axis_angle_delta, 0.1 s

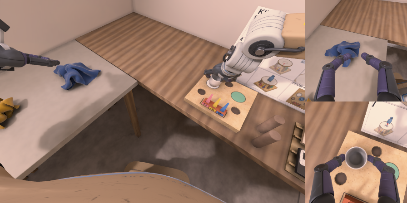R 553 -193 64, 53 -9 -84, -17 -99 0, 52, tips 0 -34 146, 0 34 146. L 393 433 191, 73 -13 -67, -17 -98 0, 25, tips 0 21 146, 0 -21 146. Base. Camera 96 15 479, 55 10 -83, 18 -98 0

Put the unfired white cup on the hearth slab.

right position: 0.0 0.0 0.0; gripper: 6.1; thumb: 0.0 -0.6 0.0; index: 0.0 0.7 0.0
left position: 0.0 0.0 0.0; rotation: 0.98 -0.19 -0.05 0.1; gripper: 2.6; thumb: 0.0 0.0 0.0; index: 0.0 0.0 0.0
base: 0.0 0.0 0.0
